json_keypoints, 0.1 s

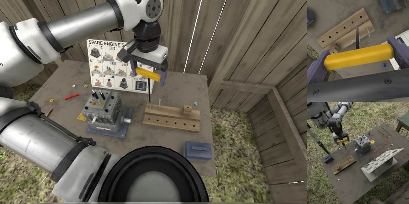R 594 17 360, 0 0 -100, 48 88 0, 99. Base. Head 0 54. Camera 243 0 694, 59 0 -81, 0 -100 0
{"arm": {"points": [593.9, 17.2, 479.6, 565.8, -35.7, 359.7, 622.5, 69.2, 359.4]}, "base": [0.0, 0.0, 0.000], "head": [0.000, 0.944]}

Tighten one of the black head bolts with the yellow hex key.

{"arm": {"points": [584.7, 68.1, 480.0, 586.4, 12.9, 360.3, 582.7, 122.1, 359.8]}, "base": [-0.1, 0.2, 0.000]}
